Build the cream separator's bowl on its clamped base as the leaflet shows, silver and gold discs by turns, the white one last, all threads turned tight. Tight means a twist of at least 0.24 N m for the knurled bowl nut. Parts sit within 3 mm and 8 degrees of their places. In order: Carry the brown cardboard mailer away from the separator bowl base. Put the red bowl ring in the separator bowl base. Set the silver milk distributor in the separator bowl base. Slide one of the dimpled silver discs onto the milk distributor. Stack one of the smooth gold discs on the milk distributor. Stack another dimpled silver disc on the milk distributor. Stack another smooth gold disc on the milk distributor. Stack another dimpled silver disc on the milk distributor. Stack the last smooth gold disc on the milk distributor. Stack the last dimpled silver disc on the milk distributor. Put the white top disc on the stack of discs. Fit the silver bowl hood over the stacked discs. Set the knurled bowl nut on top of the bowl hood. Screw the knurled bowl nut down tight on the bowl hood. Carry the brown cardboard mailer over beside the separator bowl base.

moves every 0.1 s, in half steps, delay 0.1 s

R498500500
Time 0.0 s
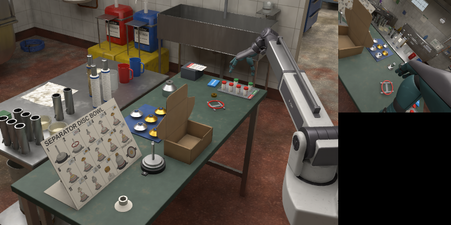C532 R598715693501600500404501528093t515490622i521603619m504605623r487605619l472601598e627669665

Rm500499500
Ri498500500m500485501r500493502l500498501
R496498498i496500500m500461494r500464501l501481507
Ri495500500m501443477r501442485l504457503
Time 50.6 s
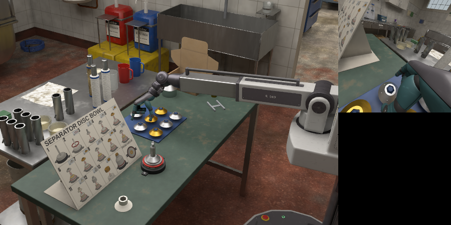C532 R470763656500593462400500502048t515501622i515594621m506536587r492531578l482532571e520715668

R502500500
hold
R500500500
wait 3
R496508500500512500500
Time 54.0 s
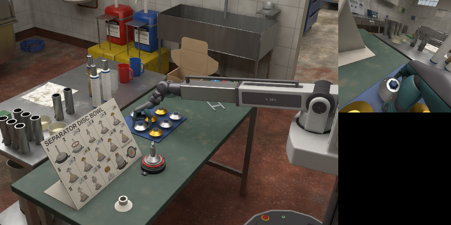C532 R469774656495593463401500515039t515505622i515584623m507534581r492530573l483531566e522724664

R505444484t500507500i500492500m500500499r499500499l501500500
R513438453500502500500t500506500m500500498r500500497l501500499
R522448421500502500500m500499497l501500498
R525454406500504500500t500505500i500494500
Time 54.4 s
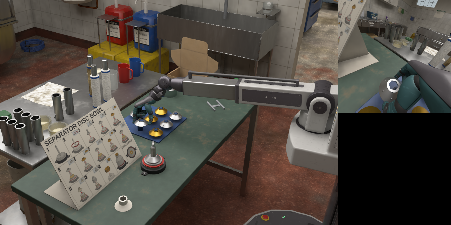C532 R470763648494593463401500517039t515505622i515583623m506534581r492530573l482531565e524716659

R527460400500504500500t500504500m500500499l501500500
R527464400498504500500i500495500m500501501r499500500l501500502
R527466402498504500500t500503500m500501503r499500501
R525464402r499500502l500501503
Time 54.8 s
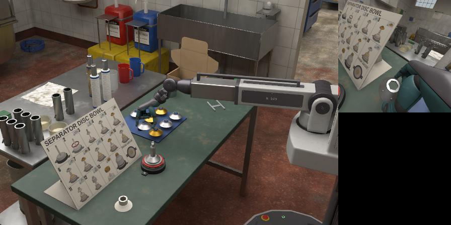C532 R475755629493593463402500520039t515505622i515583623m506534579r492530572l483531565e531708639

R525464400500502500500i500496501m500501503r500500502
R527464400500504500500l500501502
R527464402498504500500m500501502r500501501l501501502
R527466404498504500500t500506500i500493500m500500501l501500501
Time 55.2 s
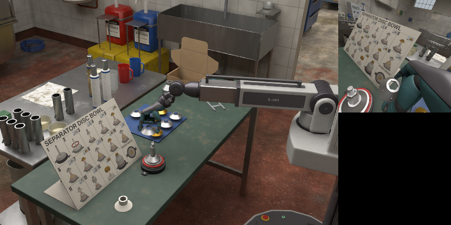C532 R482746604491593464403500523040t515504622i515584623m506535583r492530575l482532567e538702619

R527474406t500507500m500499499r500500498l501500499
R521508423498504500500i501493500m500499497r500499496l501500498
R514544445m500499496r500499496l501500497
R506558472500502498500t500506499i501494500
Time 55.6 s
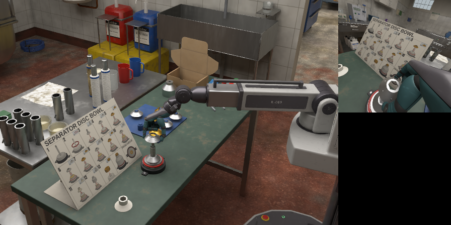C532 R486744587490593464403500526039t515504622i515583623m506535582r492531574l482532567e543699602

R502552494500502498500t500505499i500495500m500500499l501500500
R500530504t500504500m500500501r499500500
R500510504t500502500m500500502r500500501l500500502
Ri501495501m500501503r500500502l500500503
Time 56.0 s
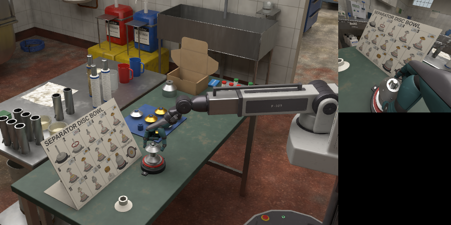C532 R487754583490593464404500527038t515506622i515584623m506534580r492530572l482531565e544707598

hold
Rt500502500m500501502
Rt500505500i500493500
R500498504t500506500m500500499r500500498l501500499
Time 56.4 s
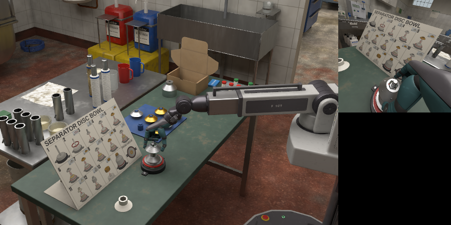C532 R487754583490593464404501527040t515504622i516584623m506535583r492530575l482531567e544707598

Ri500493500m500499497r500500497l501500498
Rm500499496
Rt500505500i500494500r500500497
Ri500495500m500500499r500500499
Rt501504500m500500501l501500501
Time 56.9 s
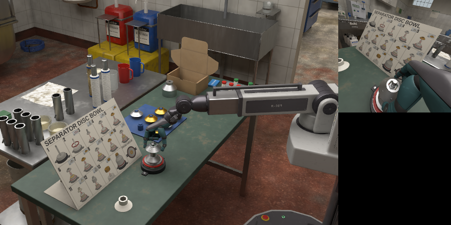C532 R487754583490593464404501527039t515504622i515583623m507534580r492530572l482531565e544707598

R498500504498500500500t500503500m500500503r500500501l501501502
R494500506494500500500m500501503r499500502l500501503
R494500506494500498500i500496501m500501503
Rr500500501
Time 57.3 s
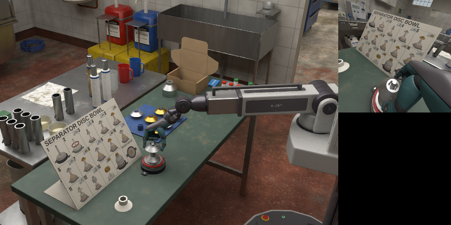C532 R486754584491592462404501527039t515504622i515583623m507535582r492530574l482532567e544707599

Rr500500501l501500502
R500500502t500506500i500493500r500500499l501500501
Rt500507500m500499498r500500498l501500499
R500500502500502500500m500499497r500499496l501500497
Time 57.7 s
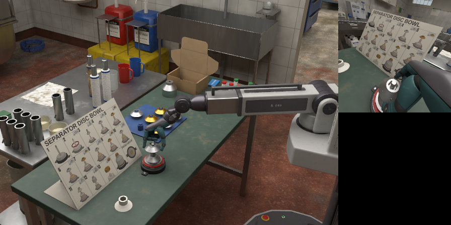C532 R486754584491592461404502527040t515504622i515583623m507535584r492530575l482531568e543707600

R502502502500504500500i501493500m500499496
R502502500500504500500t501506499i501494500r500500497
R502504502t500505499i500495500m500500499
R500506502t500504500m500500501r500500499l501500501
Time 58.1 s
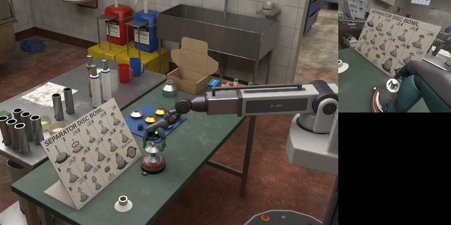C532 R487755583490592462404502529038t515505622i515584623m507534580r492530572l482531565e543708599

R500506502m500500502r500500501l501500502
R500506502t500502500i501495501m500501503r500500502
R500506504l500501503
R500508504m500501502r499501501
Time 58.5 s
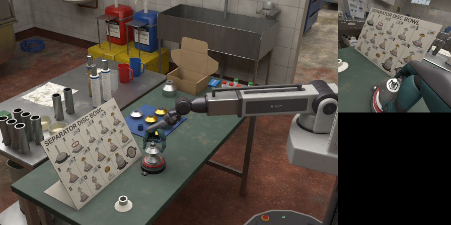C532 R487756583490592462404502529039t515505622i515584623m507534582r492530574l483531566e544709599

R500510502t499505500i500493500
R498526502t500506500i500493500m500500499r500500498l501500499
R498550502m500499497r500499496l501500498
R500556502i500493500l501500498
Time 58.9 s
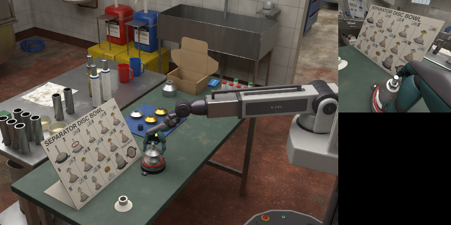C532 R486761583490592462404502529039t515505622i515583623m507535582r492531574l482532567e543712599

R500538502t500505500i500494500m500499498
R500518502
Rt500504500i501495501m500500501r500500499l501500501
Rt500503500m500501502r500500501l501500502
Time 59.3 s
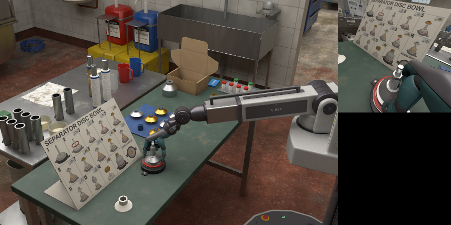C532 R486768583490592461404502529039t515505622i515583623m507534580r492530572l482532565e543719599

Ri500495500
R500502502t500505500i500493500
Rt500503500i500497500
Rt500501500i500501500m500499499r500500499l500500499
Rt500499500
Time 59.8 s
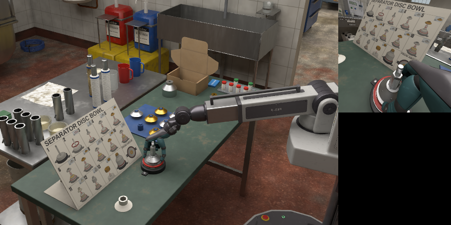C532 R487768583490592462404502529040t515504622i515584623m507535582r492530574l482531566e543719599

Ri500501500
Rt500498500
Rt500498500i500501500
Rt500494499i500505499m500500501
Rt500496500i500509499m500501503r500500502l500501502
Rt500498500i500509498m500502504r500501503l500501504
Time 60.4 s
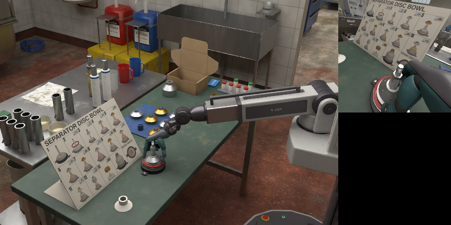C532 R487768583490592462404502529044t515501622i515587623m507534581r492530573l482531565e543719599

Rt500502500i500504499m500502504
R499486508r500501502l500501503
R499462514i500499500m499501502
R499458538500494500500r500500501
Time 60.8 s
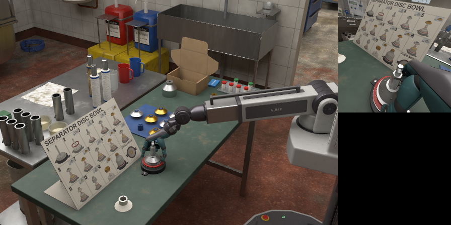C532 R487767584490592462404502529050t515500622i515595621m507536585r492531577l482532569e543718599

R501476572502488500500
R501490596500486502500
R501500604500486502500l501500501
R501504602502488500500
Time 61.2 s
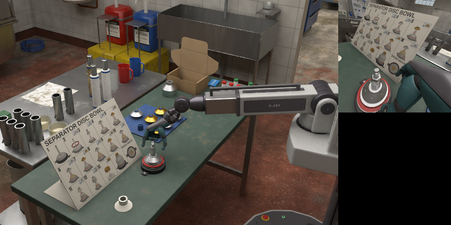C532 R487761597493592461403502522049t515501622i515594621m506536587r492531578l482533570e543713612

R501504604502488500500
R501504602502486500500
R501504604502486502500
R501504600502488502500
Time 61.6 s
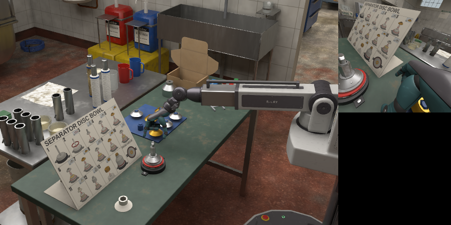C532 R488762619496592462401501512049t515501622i515594621m506536587r492531578l482532570e541714633

R501504592500490500500
R501502576500490500500
R500502558502492500500
R500502534
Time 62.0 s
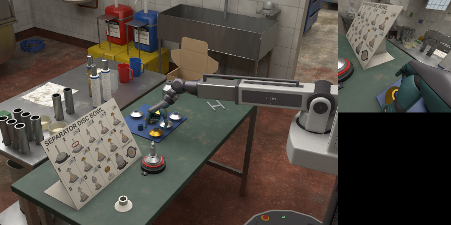C532 R488763637498592462400500505049t515501622i515594621m506536587r492531578l482532570e540715652

R501500516
hold
R500500500
hold
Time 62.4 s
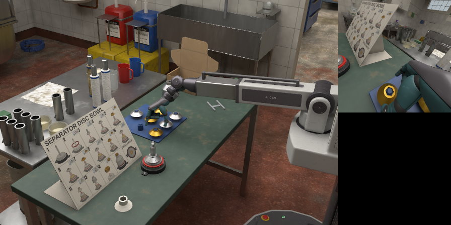C532 R489763643499593463400500502049t515501622i515594621m506536587r492531578l482532570e539715656

hold
hold
R500500500
hold
R500500500
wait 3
R500504502
R498518502500498500500
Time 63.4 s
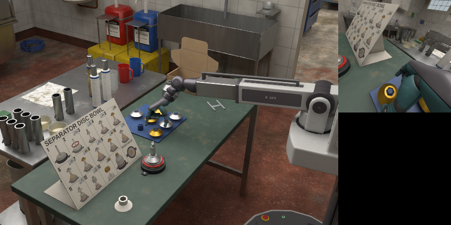C532 R489763643499593463400500502049t515501622i515594621m506536587r492531578l482532570e539715655

R498534502500496500500
R498538502500496500500
R500534502
R500530502
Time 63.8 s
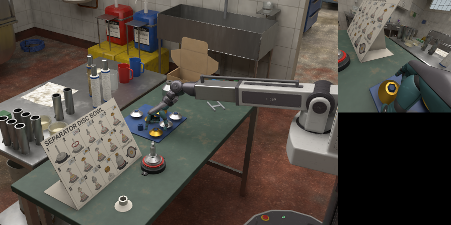C532 R488770643500593463400500500049t515501622i515594621m506536587r492531578l482532570e538720656

R500524502
R500514500
hold
R500500502
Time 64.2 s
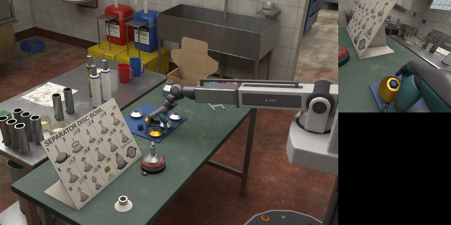C532 R488774643500593463400500500049t515501622i515594621m506536587r492531578l482532570e538724656

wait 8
Rt500502500i500504499
Rt500505500i500501500
R500500500i500497501
Rt500504500i500493501
Rt500503500i500491502
Ri500493501
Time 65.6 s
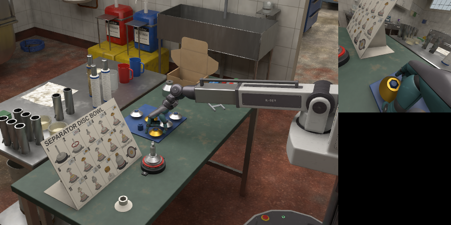C532 R488774643500593463400500500044t515505622i515592622m506536587r492531578l482532570e538724656

Rt500502500
Rt500499500i500494500
Rt500503500i500491500m501499498r500499497l500500498
Rm501498496r500499496l501499497
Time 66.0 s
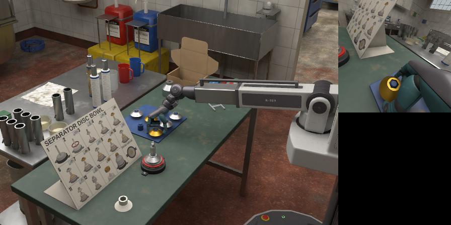C532 R488774643500593463400500500040t515506622i515586622m506536587r492531578l482532570e538724656

Rt500506500i500493500m500498496r500499496l501499496
Rt500505500m500499496r500499496
Ri500503500m500501503r499501503l500501502
Rm500501503r499501503l500500504
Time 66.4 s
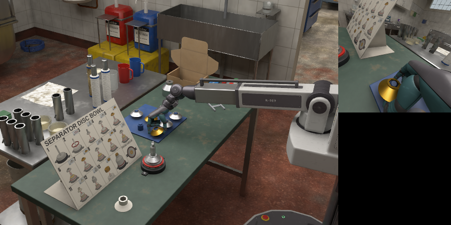C532 R488774643500593463400500500032t515509622i515579622m506535583r492530575l482531567e538724656

R500496502t500501500m500501503l500501504
R500494500m500501502r500500501
hold
hold
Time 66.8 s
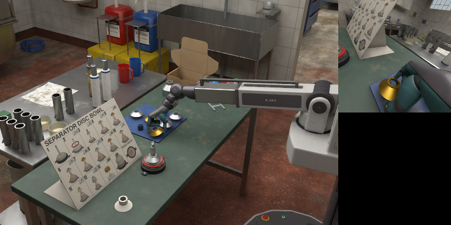C532 R488773643500593463400500500033t515510622i515582622m506536585r491531578l482532570e538724656

hold
hold
hold
hold
R500488500504514500500t500502500
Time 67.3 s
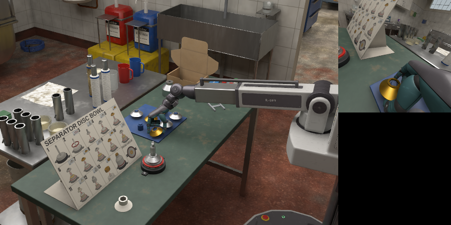C532 R488773643500593463400500500033t515510622i515582622m507536586r491531578l482532570e538724656

R502478500506528498500t500498500i500504500
R502474500508534497500t500494500i500507500
R502474500508534497500t500491500i500510499
R500476498508534499500t500491500i500508499
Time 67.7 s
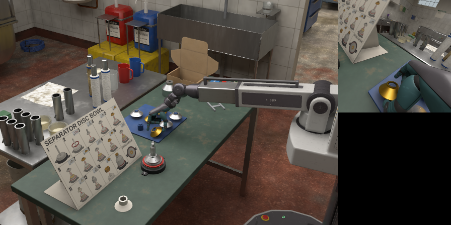C532 R488769643495595468402501520040t515507622i515588622m507536586r491531578l482532570e541720650

R500480498508534499500
R500480498508534497500
R498482498508534497500
R496484498508534497500
